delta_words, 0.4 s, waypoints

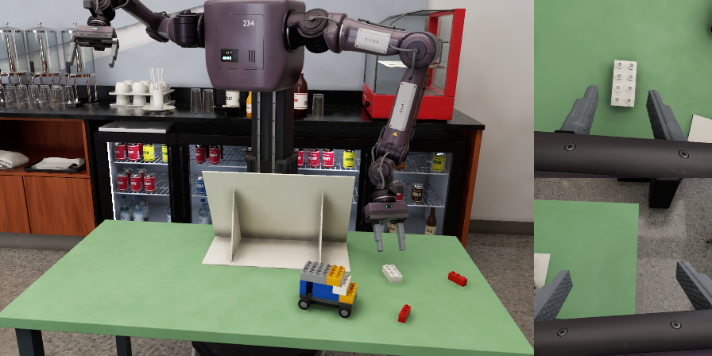R -530 87 1462, -1 75 -66, -100 -4 -2, 110. L 344 556 1178, 7 83 -55, -99 1 -11, 51. Base. Camera 633, 0 29 96, 100 -1 0

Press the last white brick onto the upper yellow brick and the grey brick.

R right 0 tipaway 0 L left 1 down 8 away 4 tipaway 0 B500500500
